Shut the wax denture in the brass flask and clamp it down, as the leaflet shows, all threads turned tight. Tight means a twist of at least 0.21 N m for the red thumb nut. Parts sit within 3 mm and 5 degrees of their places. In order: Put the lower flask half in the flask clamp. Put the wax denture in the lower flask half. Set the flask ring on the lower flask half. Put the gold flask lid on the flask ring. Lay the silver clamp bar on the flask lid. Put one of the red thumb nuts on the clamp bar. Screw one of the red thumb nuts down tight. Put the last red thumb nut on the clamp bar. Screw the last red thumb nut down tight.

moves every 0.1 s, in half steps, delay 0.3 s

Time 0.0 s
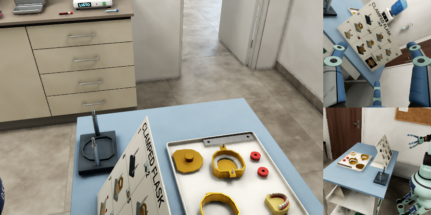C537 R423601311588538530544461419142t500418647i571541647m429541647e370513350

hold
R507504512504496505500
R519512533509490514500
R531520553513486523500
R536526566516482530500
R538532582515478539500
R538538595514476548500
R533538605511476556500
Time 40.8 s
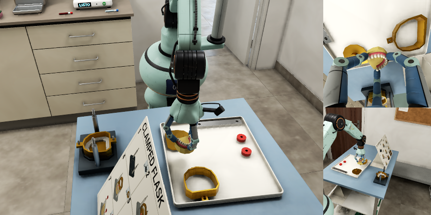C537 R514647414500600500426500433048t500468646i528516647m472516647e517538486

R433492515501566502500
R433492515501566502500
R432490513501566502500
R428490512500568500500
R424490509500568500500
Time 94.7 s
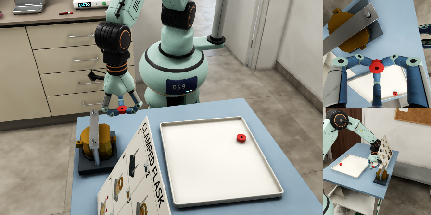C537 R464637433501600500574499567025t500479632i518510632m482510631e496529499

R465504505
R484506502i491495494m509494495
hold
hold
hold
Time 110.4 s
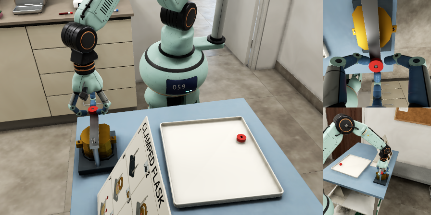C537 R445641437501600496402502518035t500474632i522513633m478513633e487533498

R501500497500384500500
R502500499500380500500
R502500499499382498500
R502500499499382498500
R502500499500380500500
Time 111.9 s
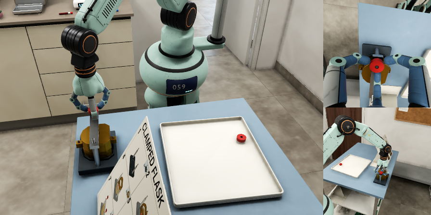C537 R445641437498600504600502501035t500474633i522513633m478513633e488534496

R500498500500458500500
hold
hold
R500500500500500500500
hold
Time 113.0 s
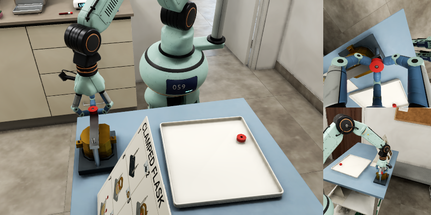C537 R445641437496600501576502565028t500478633i519511633m481511633e489533497

R497500499500618500500t500508496i490494494m507494494
R497500499498620501500m507493494
R497500499501618502500
R496500500501618502500
R496500500500618500500t500507496
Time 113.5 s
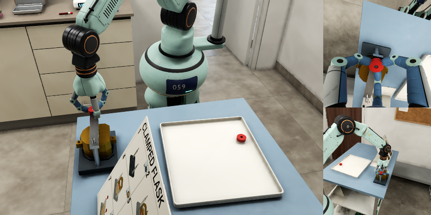C537 R446641437499600504595502469025t500478632i517510632m484511632e487535496

R496500500500618500500
R496500501501620502500
R496500501499618503500
R496500501498616501500i492494495m506492495
R497498503500618500500
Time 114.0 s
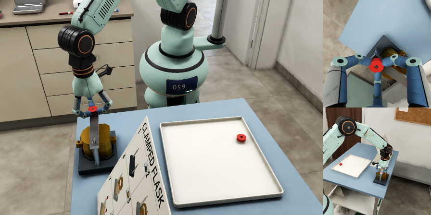C537 R445641436504600503514503401025t500478632i517510632m484511632e486535496

R497498503501620502500
R499500503501620502500
R500500504500618500500
R500498504500618500500
R501498504501616502500m505492495
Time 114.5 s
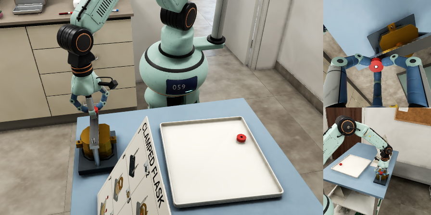C537 R445641436503600498412502453025t500477632i517509632m484510632e486534497

R501500502501618502500
R503500501501618502500
R503498501501618502500
R503498501501620502500
R503498501501620502500
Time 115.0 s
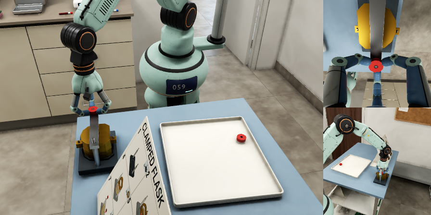C537 R445641437500600496413502549024t500477632i517509631m484510632e487532498

R502498499500618500500
R502498499500618500500
R501498497501592502500
R501498497501544502500
Ri494493495
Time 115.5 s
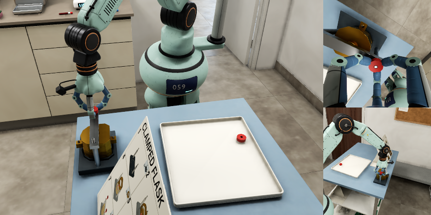C537 R445641437497600498506502600025t500477632i516510632m483510632e489532498

hold
hold
Rt500504498i497496498m503496498
R499498498500496500500t500501500i499500500m501500500
R499500498500492500500t500498500i502501500m498501500
R499500498500482500500t500496500i504502500m496502500
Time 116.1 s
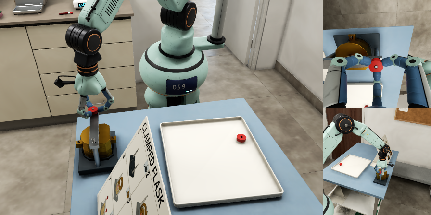C537 R445641437496600500536502593025t500477632i517510632m483510632e489532498

R498500501499444498500m497501499
R498500501499404498500t500499500
R498500501500386500500i502501500m498501500
R500500500500382500500
R500500500499380498500
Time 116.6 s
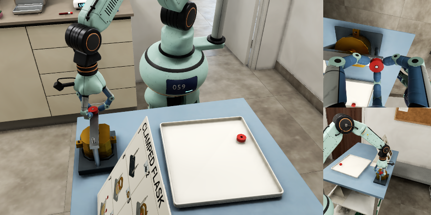C537 R445641437497600498496502600033t500473632i520512632m480512632e489532498

R498500501499380498500
R497500499499382498500
R497502499500380500500
R499502498500380500500
R499500498502384499500
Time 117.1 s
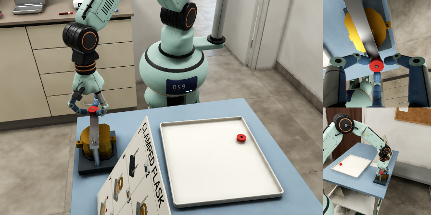C537 R445641437501600496408502540035t500474632i522513632m478513632e487532499

R499500498501382497500
R501500497499382498500
R501500497499382498500
R502500499500380500500
R502500499500384500500
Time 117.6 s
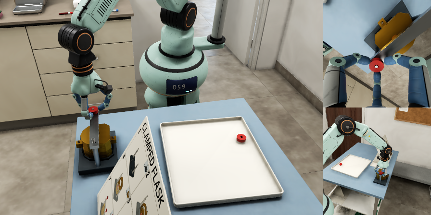C537 R445641436504600499424502435035t500474632i522513632m478513632e486534497

R502500499499382498500
R502500499499382498500
R502500499500382500500
R503500501500380500500
R503500501500382500500
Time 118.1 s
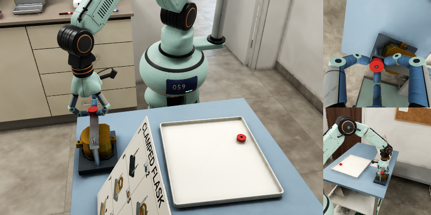C537 R445641436503600502525502403035t500474632i522513632m478513632e486535496

R503500501500384500500
R501500502500382500500
R501500502500382500500
R501500502502380499500
R499500503500380500500
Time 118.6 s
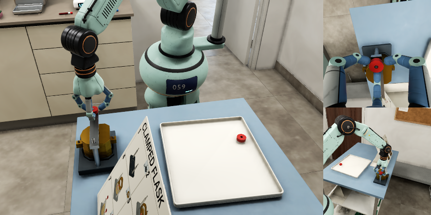C537 R446641437499600504598502479035t500474632i522513632m478513632e488534496

R499500503499390498500
R501498502500432500500
R500500500500474500500
hold
hold
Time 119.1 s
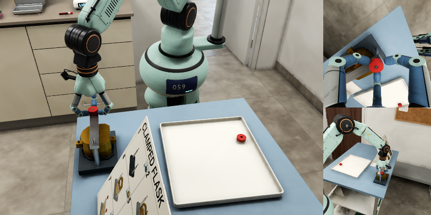C537 R446641437496600501572502570035t500474633i522513632m478513632e489533497

hold
hold
hold
R500502500
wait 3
R500500500500506500500t500506500i496498500m504498500
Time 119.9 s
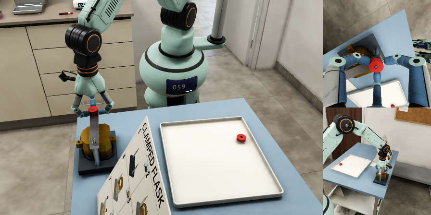C537 R446642437496600501571502570035t500474633i522513632m478513632e489533497

R500500500500520500500
R500500500500558500500t500501500i496497500m504498500
R502500499500596500500t500499499i496497500m504497500
R502500499501616502500t500500499i499500500m500499500
R499500498501618502500t500504498i497499498m503497498
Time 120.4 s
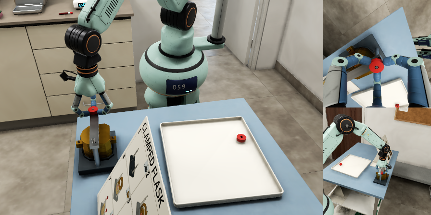C537 R445642437497600502584502554028t500477633i519511633m482511632e488533497

R497500497500618500500t500508496i494497495m506495495
R497500499500618500500t500508496i492495494m508493494
R497500499501618502500
R497498499501620502500
R498498501500618500500
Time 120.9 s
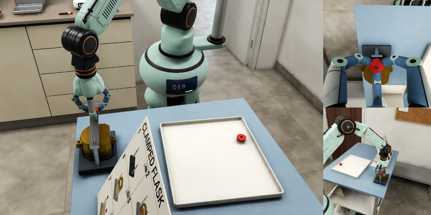C537 R446642437500600504586502449025t500478632i517510631m484511632e487535496

R498498501500618500500
R498498501500618500500m506492495
R499498503501620502500
R499498503501620502500
R499498503498620501500
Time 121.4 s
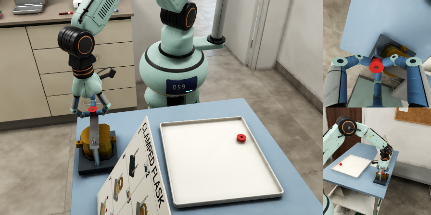C537 R445642436504600502481502402024t500478632i517510631m484511632e486535496

R499498503498620501500
R500498504500618500500
R500498504501618502500
R501498504501618502500
R501498504501620502500
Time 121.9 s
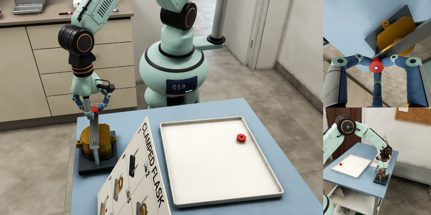C537 R445642436504600497407502463024t500478632i517510631m484511632e486534497

R501498504500620500500
R503498503499618503500
R503498501499616503500
R503498501501620502500i493495496m506491495
R503498501500620500500
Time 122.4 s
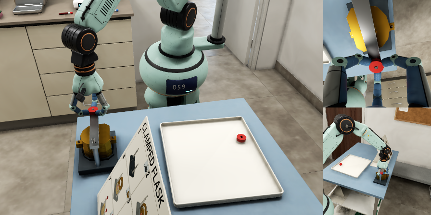C537 R445642437499600496434502575024t500478632i517510631m484511632e488532498

R504498500501620502500
R504498499501610502500
R502498499500570500500
R502498499500524500500
hold
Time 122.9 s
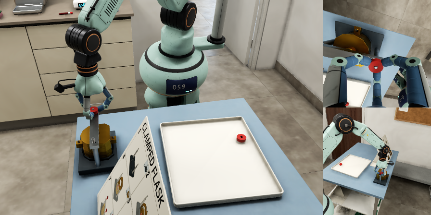C537 R445642437496600499526502596024t500477632i516509632m483510632e489532498

hold
R500498500500498500500t500505498i496496497m505494496
R500498500500496500500t500502499i498499499m502498499
R500498500500494500500t500499500i501501500m499500500
R500500500500484500500t500497500i503501500m497501500
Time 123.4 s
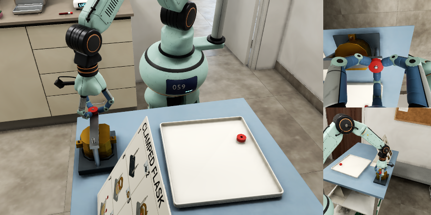C537 R445642437496600499536502593025t500477632i516509632m483510632e489532498

R500500500500444500500t500496500i503501500m497502500
R500500500500404500500
R498500501500386500500t500500499i502501500
R498500501500382500500t500501500m498501500
R497500499499382498500i502501500
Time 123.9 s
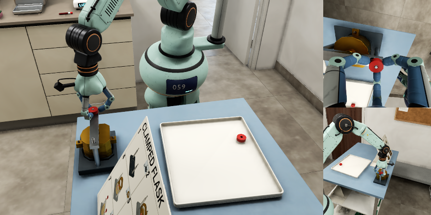C537 R445642437497600497485502599033t500473633i520511632m480512632e489532498

R499500498501384497500
R499500498502382499500
R497500499500380500500
R497500499499382498500
R499500498499382498500
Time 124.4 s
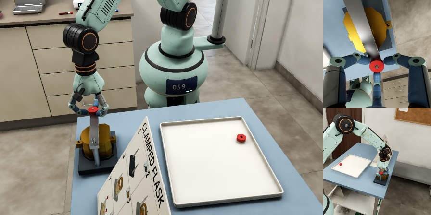C537 R445642437500600496409502541035t500474633i522512632m478513633e487533498

R501500497499380498500
R501500497499380498500
R501500497500382500500
R502500499500382500500
R502500499502382499500
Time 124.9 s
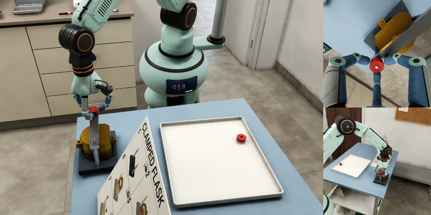C537 R445642436504600498423502436035t500474633i522512632m478513633e486534497

R500500500501382497500
R502500499499382498500
R502500499499380498500
R502500499500380500500
R503500501500382500500
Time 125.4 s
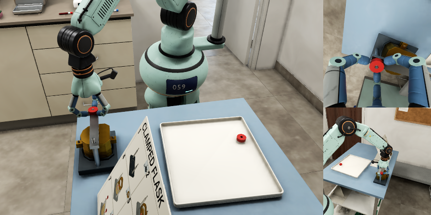C537 R445642436503600503524502403035t500474633i522512632m478513633e486535496

R503500501500384500500
R501500502500382500500
R501500502499382498500
R501500502499380498500
R501500502500382500500
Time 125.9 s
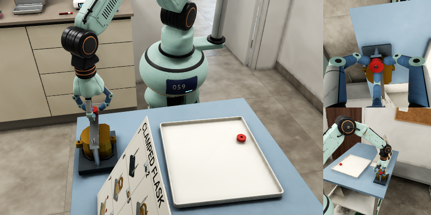C537 R446642437498600504600502490035t500474633i522512632m478513633e488535496

R500498500500390500500
R500498500500432500500
R498500501500474500500
hold
hold
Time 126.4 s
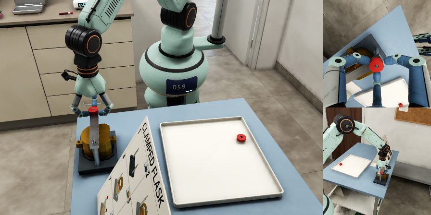C537 R446642437496600501573502568035t500474633i522512632m478513633e489533497

R500500500500506500500t500506500i496498500m504498500
R500500500500518500500
R500500500500554500500t500502500i496498500m504498500
R502500499500590500500t500498499i500501500m504498500
R502500499501606502500t500499499i499500500m500499500
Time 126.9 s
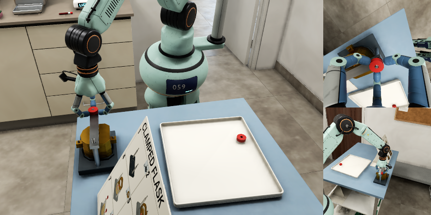C537 R445642437496600502579502561029t500477633i520511633m481511633e489533497

R499500498501608502500t500506497i492496496m506495496
R499500498500608500500t500513494i485491490m513491490
R499500498500608500500t500516491i482489486m518488485
R497500499501610502500
R497500499501610502500
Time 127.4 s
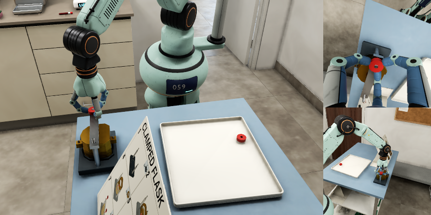C537 R446642436499600504597502478025t500477632i516510632m484511632e488535496

R498498501498610501500m515488487
R498498501498608501500
R498498501500608500500
R498498501500610500500
R499498503500610500500
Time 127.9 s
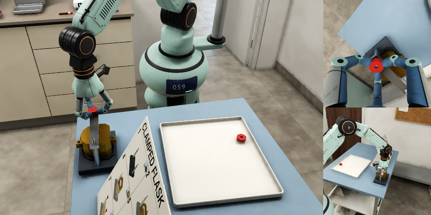C537 R445642436503600503531502405023t500478632i516510631m485511631e486535496

R499498503501608502500
R501498502501610502500i485488487m515487487
R501498502498606501500
R501498502498590501500
R501498502500570500500
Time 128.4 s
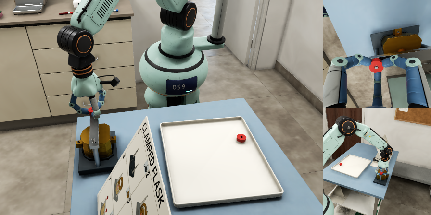C537 R445642436504600500435502424023t500478632i515510631m484511631e486535497

R503498501500562500500
R503498501501560502500
R503498501501560502500
R503498501500560500500
R503498501500560500500
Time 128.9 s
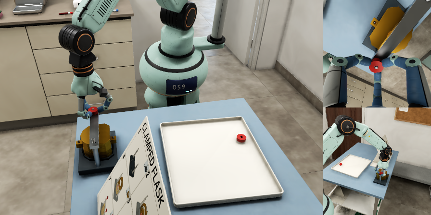C537 R445642436503600497401502484023t500478632i516510631m484510631e486534498

R503498501501560502500
R503498501501560502500
R503498501499560503500i485488488m514486487
R502498499499560503500
R502498499500560500500
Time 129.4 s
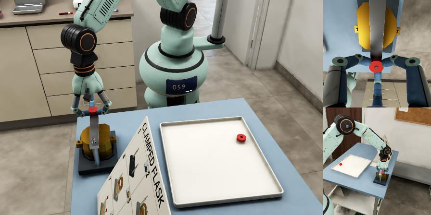C537 R445642437501600496409502540023t500478632i516510631m485511631e487533498

R502498499500562500500
R502498499501558502500
R501498497501544502500i483490487m512484487
R501498497500530500500
R499498498500524500500i480492487m511483488
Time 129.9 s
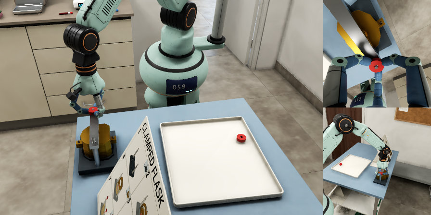C537 R445642437498600496447502584024t500478632i519507632m487512631e488532499

R499498496500522500500
R500500500500496500500
Ri478493486m510484489
hold
hold
